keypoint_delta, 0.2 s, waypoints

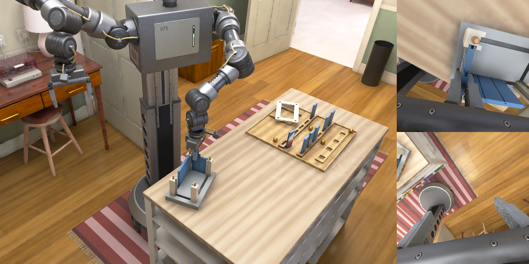R -430 696 1084, 0 100 0, -89 0 -45, 110. L 20 1033 1174, 0 100 -1, -38 -1 -92, 8. Base. Camera 1141, 2 61 79, 100 -3 0

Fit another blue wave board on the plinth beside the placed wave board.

R500500500 L500511499503500509497500494
